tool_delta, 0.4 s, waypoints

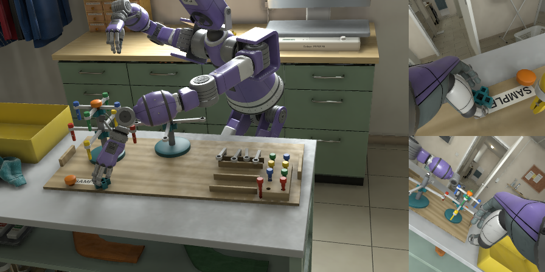R -427 630 1975, -7 93 -37, -15 -37 -91, 22, tips 15 29 124, 24 66 126, 6 65 126, -10 40 66. L -432 883 1379, -34 94 8, 22 0 97, 51, tips 15 -13 124, 24 -80 125, 7 -80 125, -10 -40 66. Base. Camera 934, -4 48 88, 100 9 0

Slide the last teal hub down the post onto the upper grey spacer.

R500500500500500500501t500500500i500500500m500500500r500500499 L494501518500500500490t500494500i500505500m500504500r500500500 B500500500
